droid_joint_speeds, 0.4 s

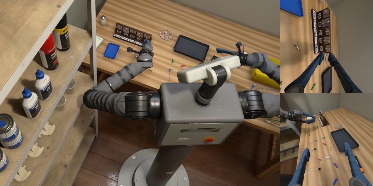R joints 9 81 -23 125 -86 37 -43, 474 -249 168, 47 69 -55, 82 -57 -2, 124. L joints 30 35 -51 118 20 -76 -33, 616 125 110, 87 -15 -46, 37 -39 84, 15. Camera -526 396 1495, 50 -13 -86, -7 -99 11

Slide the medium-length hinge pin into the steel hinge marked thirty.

[0.00, 0.00, 0.00, 0.00, 0.00, 0.00, 0.00, 0.00, -0.19, -0.19, 0.52, 0.08, 0.83, -0.47, 0.90, 0.88]
